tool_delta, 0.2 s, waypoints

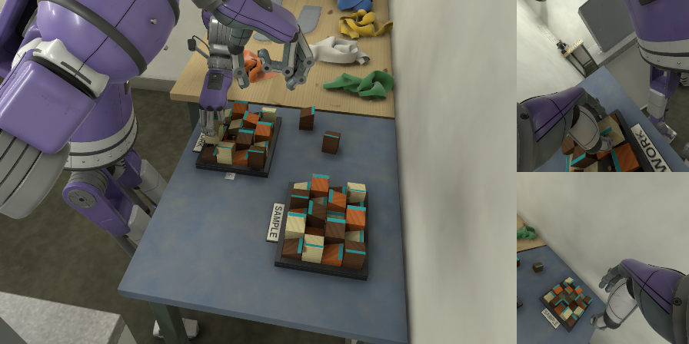R 11 320 505, 1 100 0, 100 -1 5, 51, tips 15 14 124, 24 80 126, 6 80 125, -10 40 66. L -119 642 800, 0 100 -1, 19 1 98, 33, tips 15 -22 124, 24 -70 125, 6 -70 125, -10 -43 56. Base. Camera 730, -1 71 70, 100 1 0

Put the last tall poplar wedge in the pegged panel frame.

R500500500500500500499i500500500r500500499 L500501505500500500485t502478494i499511497m499510497r500501500 B500500500
